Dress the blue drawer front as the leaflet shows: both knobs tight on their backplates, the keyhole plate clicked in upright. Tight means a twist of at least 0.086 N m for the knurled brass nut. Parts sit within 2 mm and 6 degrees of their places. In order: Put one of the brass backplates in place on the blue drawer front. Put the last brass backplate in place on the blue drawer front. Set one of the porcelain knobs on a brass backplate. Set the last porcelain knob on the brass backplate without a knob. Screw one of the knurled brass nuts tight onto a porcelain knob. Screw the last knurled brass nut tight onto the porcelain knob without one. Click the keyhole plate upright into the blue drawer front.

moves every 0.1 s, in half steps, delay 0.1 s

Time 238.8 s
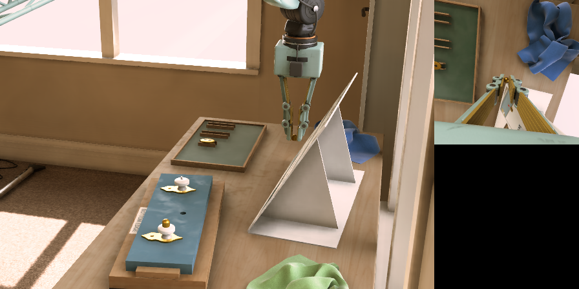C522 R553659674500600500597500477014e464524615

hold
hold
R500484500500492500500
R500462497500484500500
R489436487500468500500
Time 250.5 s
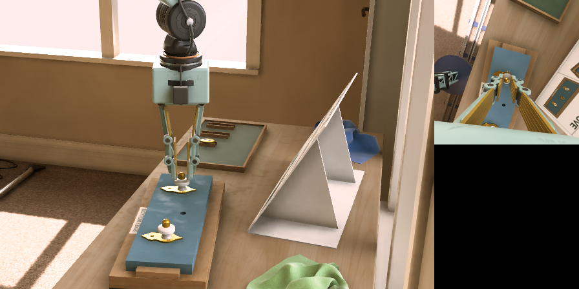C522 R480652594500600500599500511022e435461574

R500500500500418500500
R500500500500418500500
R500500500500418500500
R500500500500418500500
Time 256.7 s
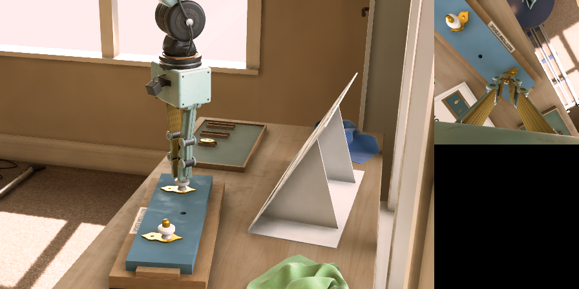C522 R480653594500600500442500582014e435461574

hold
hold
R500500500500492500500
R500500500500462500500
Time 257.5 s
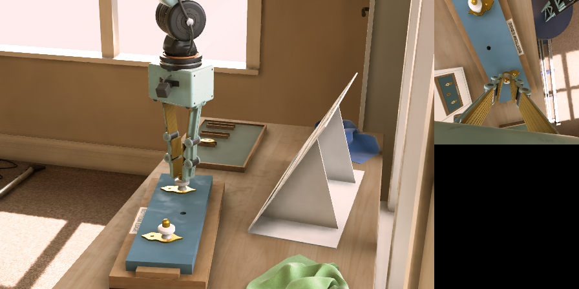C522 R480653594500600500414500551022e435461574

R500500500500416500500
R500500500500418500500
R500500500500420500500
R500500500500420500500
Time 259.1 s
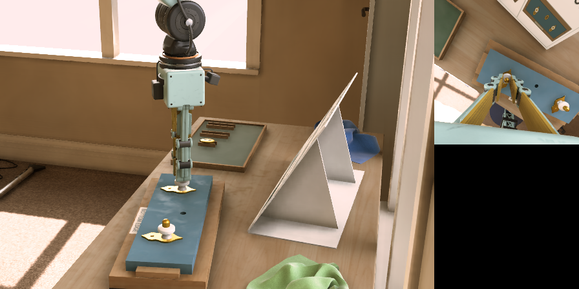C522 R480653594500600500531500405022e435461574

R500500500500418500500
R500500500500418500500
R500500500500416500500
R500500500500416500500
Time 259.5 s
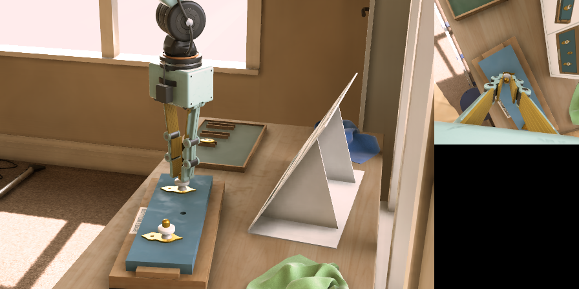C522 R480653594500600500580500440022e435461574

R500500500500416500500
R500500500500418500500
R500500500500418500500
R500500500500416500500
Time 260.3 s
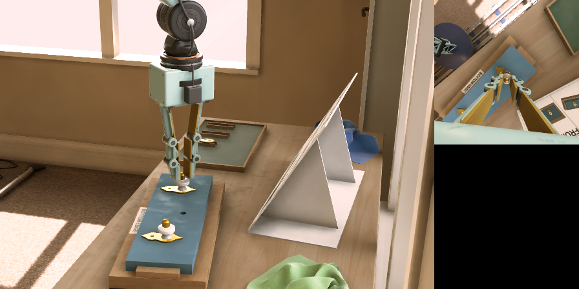C522 R480653594499600500582501558022e436461574

R500500500500416500500
R500500500500418500500
R500500500501418498500
R500500500501418498500
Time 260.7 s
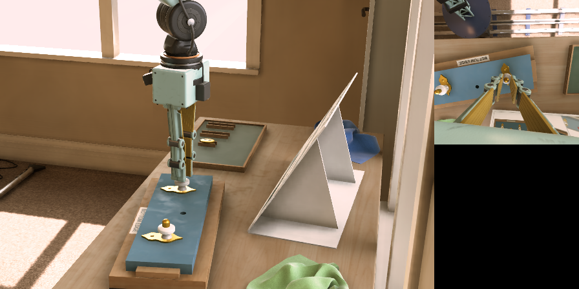C522 R480653594499600500533501595022e435461574

R498500499500418500500
R500500500500442500500
R500500500500476500478
hold
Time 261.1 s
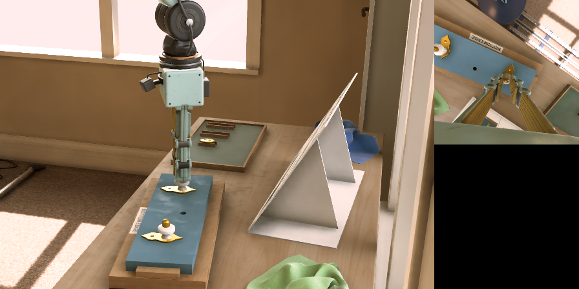C522 R480653594500600500478500598022e435461574

R500500500500500500500
hold
hold
hold
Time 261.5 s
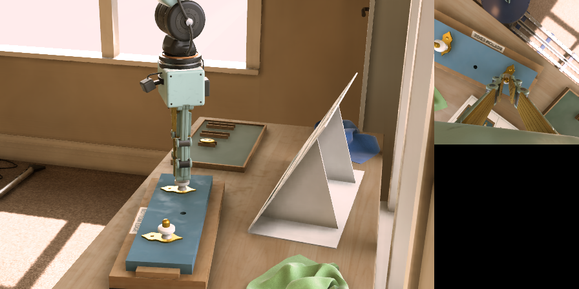C522 R480653594500600500476500597015e435461574

hold
hold
R500500500500536500500
R500500500500570500500
R500500500500582500500
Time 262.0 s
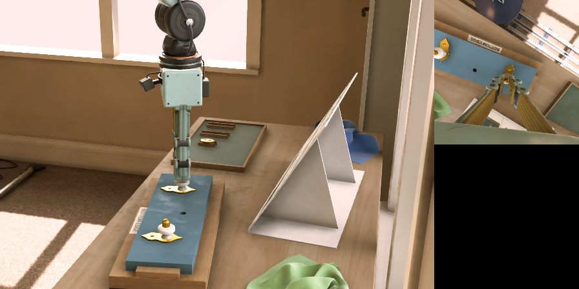C522 R480653594500600500493500600014e435461574

R500500500500582500500
R500500500500584500500
R500500500500584500500
R500500500500582500500
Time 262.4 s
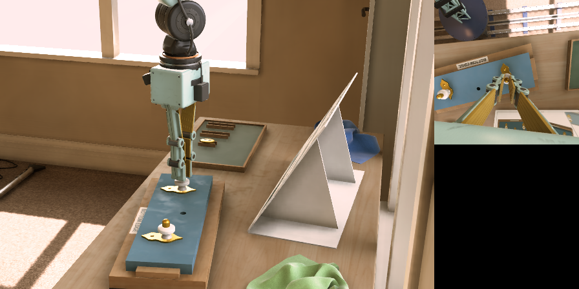C522 R480653594500600500553500585014e435461574

R500500500500582500500
R502500501500584500500
R502500501500584500500
R502500501500582500500
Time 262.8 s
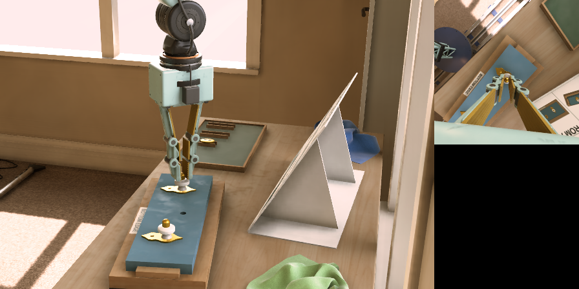C522 R480653594500600500593500538014e435461574

R502500501500582500500
R502500501500584500500
R502500501500584500500
R502500501501584498500
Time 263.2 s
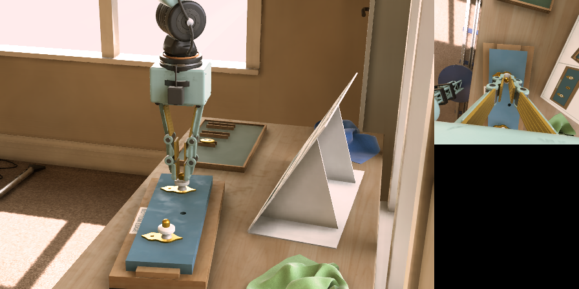C522 R480653594500600500599500484014e436461574

R502500501501584498500
R502500501500582500500
R502500501500582500500
R502500501500582500500
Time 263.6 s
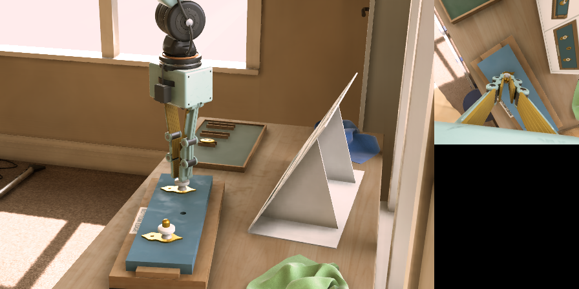C522 R480653594500600500565500424014e435461574

R502500501501582498500
R502500501500580500500
R502500501500580500500
R502500501500580500500
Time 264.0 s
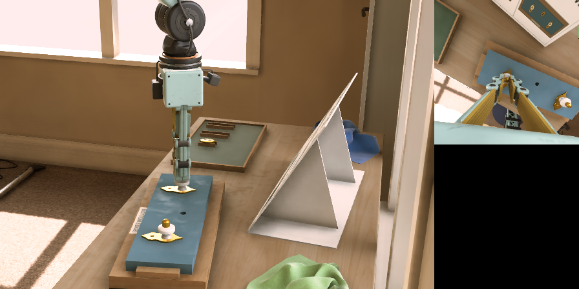C522 R480653594500600500510500401014e435461574

R502500501501580498500
R502500501501580498500
R502500501501578498500
R502500501500578500500
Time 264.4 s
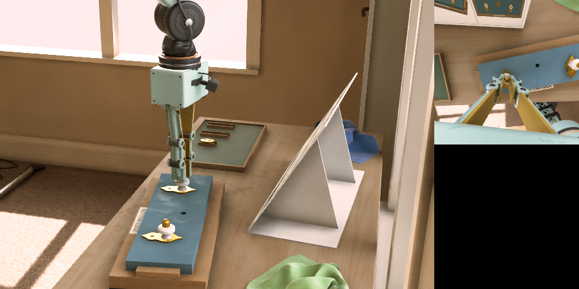C522 R480653594500600500459500409014e435461574

R502500501500580500500
R502500501500580500500
R502500501501580498500
R500500500501578498500
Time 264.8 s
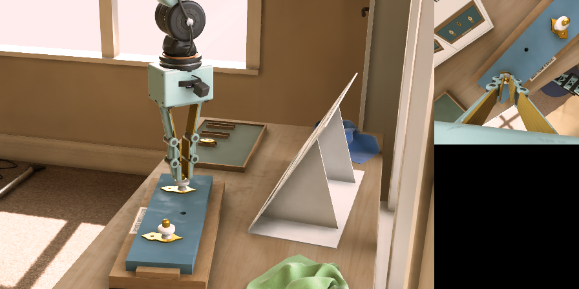C522 R480653594500600499411500454014e435461574

R501500498501578498500
R501500498500580500500
R502500501500580500500
R502500501500580500500
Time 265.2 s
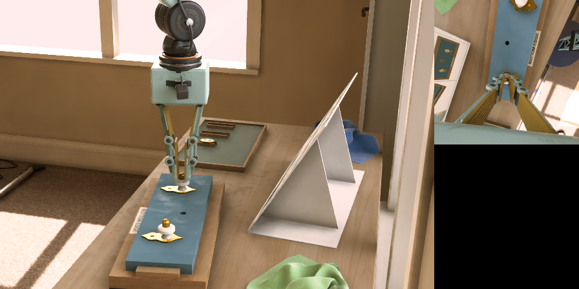C522 R480653594500600499401500512014e435461574

R500500500501582498500
R500500500501582498500
R500500500500582500500
R500500500500566500500
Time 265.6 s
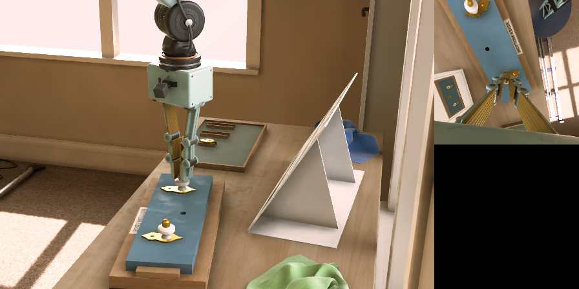C522 R480653594500600500426500567014e435461574

R500500500500532500500
hold
hold
R500500500500500500514
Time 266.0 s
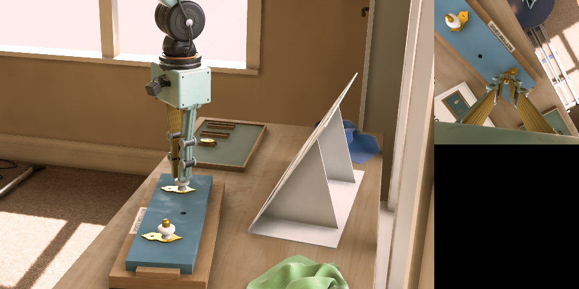C522 R480653594500600500442500582014e435461574

R500500500500500500508
hold
hold
R500500500500494500500
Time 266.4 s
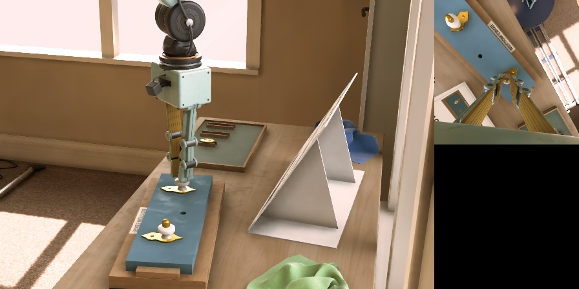C522 R480653594500600500442500582023e435461574

R500500500500466500500
R500500500500434500500
R500500500500418500500
R500500500500416500500
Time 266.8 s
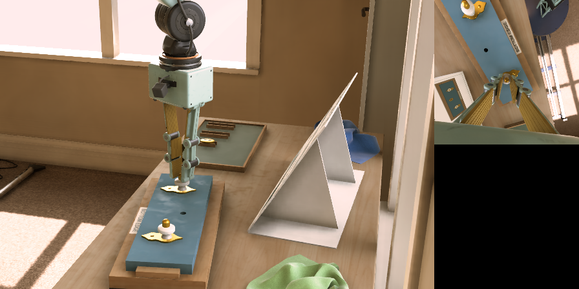C522 R480653594500600500419500559022e435461574

R500500500500416500500
R500500500500416500500
R500500500500418500500
R500500500500420500500
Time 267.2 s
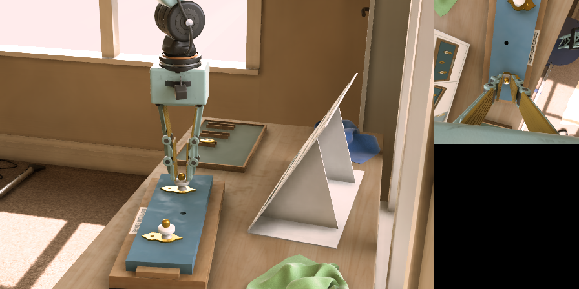C522 R480653594500600500400500500022e435461574

R500500500500422500500
R500500500500422500500
R500500500500422500500
R500500500500420500500
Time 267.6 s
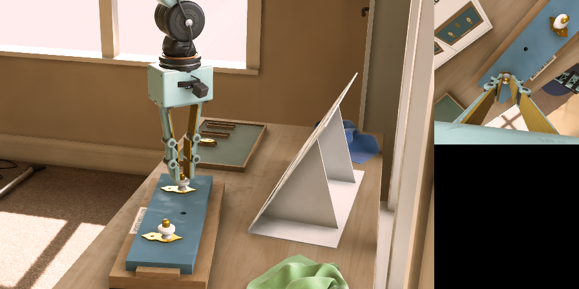C522 R480653594500600500417500444022e435461574

R500500500500420500500
R500500500500420500500
R500500500500420500500
R500500500500422500500
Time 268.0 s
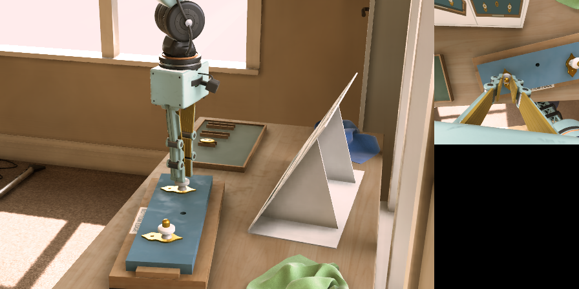C522 R480653594500600500464500407022e435461574

R500500500500422500500
R500500500500422500500
R500500500500420500500
R502500501500420500500
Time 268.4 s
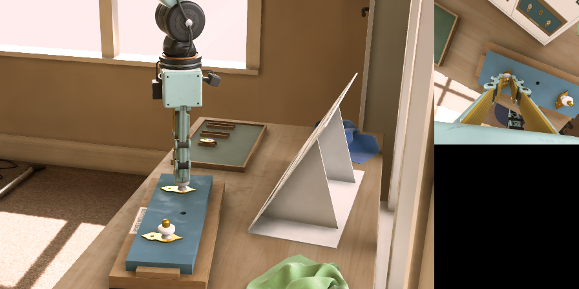C522 R480653594500600501522501402022e435461574

R500500500500418500500
R500500500500416500500
R500500500500418500500
R500500500500418500500
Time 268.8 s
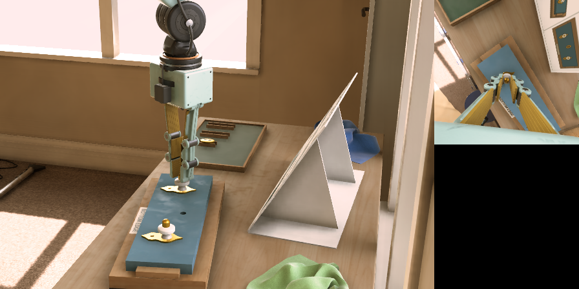C522 R480653594500600501574501433022e436461574

R500500500500416500500
R500498500500416500500
R500500500500418500500
R500500500500418500500
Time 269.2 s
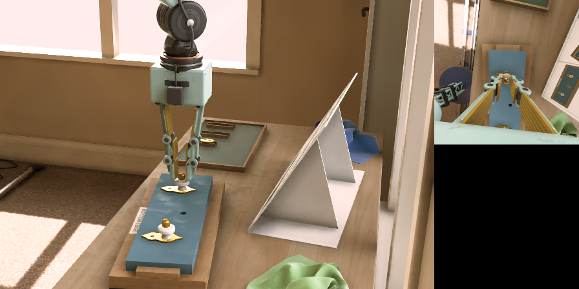C522 R480653594499600500599501489022e436461574

R500500500500418500500
R500500500501416498500
R500500500501416498500
R500500500500418500500
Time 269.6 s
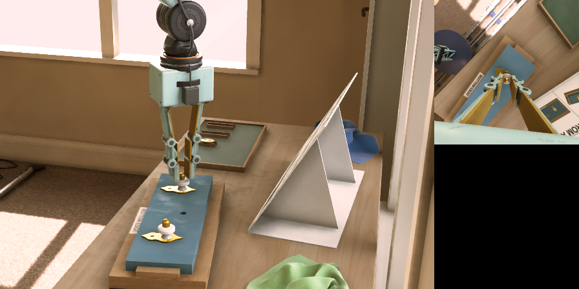C522 R480653594500600500587500549023e436461574

R500500500500418500500
R500500500500416500500
R500500500500416500500
R500500500500418500500
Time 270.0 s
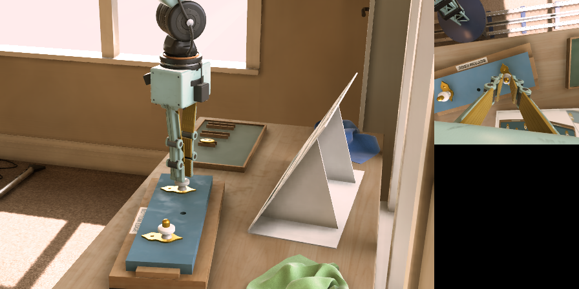C522 R480653594500600500549500587022e436461574

R500500500500418500500
R500500500500418500500
R500500500500438500500
R500500500500472500478
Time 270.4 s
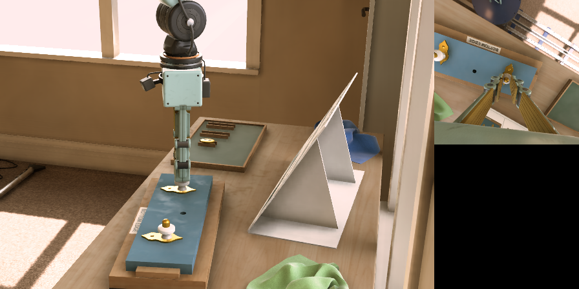C522 R480653594500600500489500599022e436461574

hold
hold
hold
R500500500
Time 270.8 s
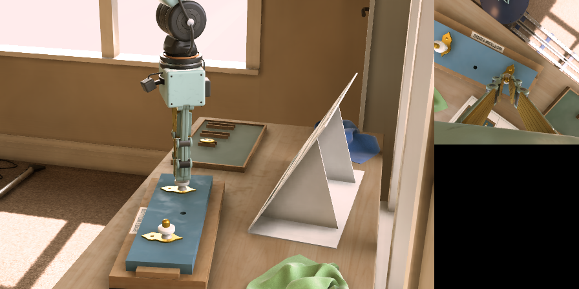C522 R480653594500600500477500597014e436461574

hold
hold
hold
R500500500500534500500
R500500500500568500500
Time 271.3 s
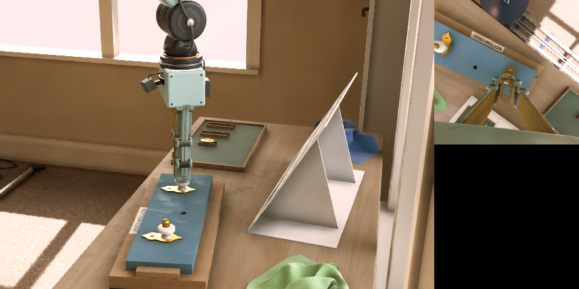C522 R480653594500600500479500598014e436461574

R500500500500584500500
R500500500500584500500
R500500500500582500500
R500500500500582500500
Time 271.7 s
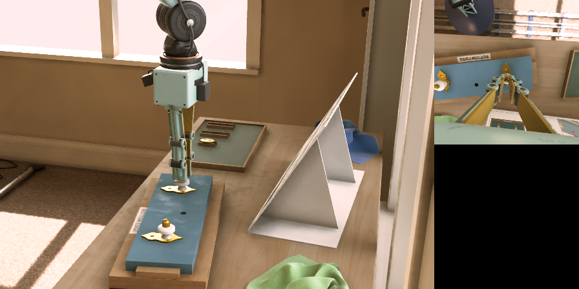C522 R480653594500600500540500592014e436461574

R500500500500584500500
R499500502500584500500
R499500502500584500500
R502500501500582500500
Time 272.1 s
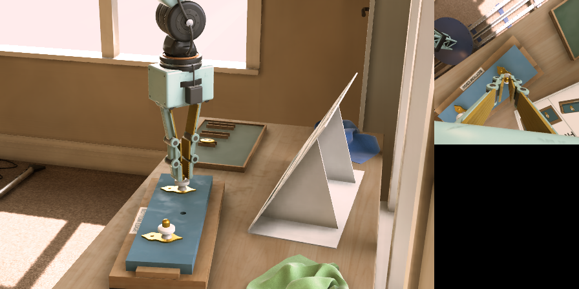C522 R480653594500600500582500558014e436461574

R502500501500582500500
R502500501500584500500
R500500503500584500500
R502500501500582500500
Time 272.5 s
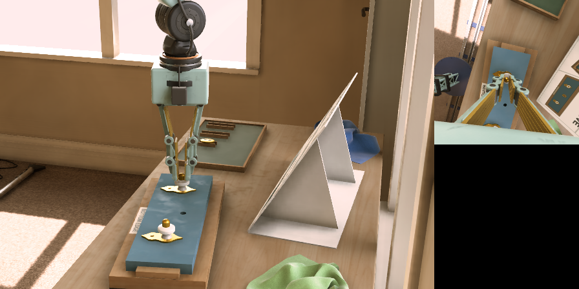C522 R480653594500600500600500491014e436461574

R502500501501582498500
R502500501501584498500
R502500501502584501500
R502500501502584501500
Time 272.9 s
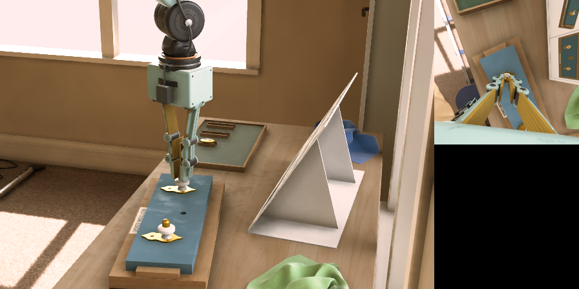C522 R480653594500600500576500435014e435461574

R502500501500582500500
R502500501500580497500
R502500501500580500500
R502500501502580501500
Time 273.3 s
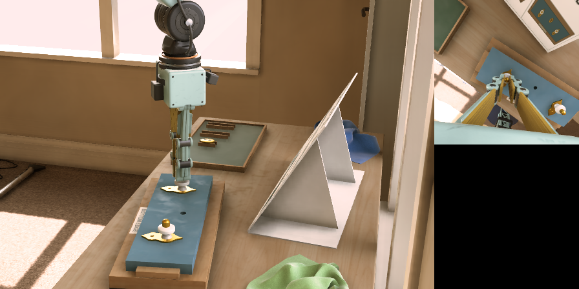C522 R480653594500600500524499403014e435461574

R502500501502580501500
R502500501500580497500
R503500500500580497500
R502500501500578500500
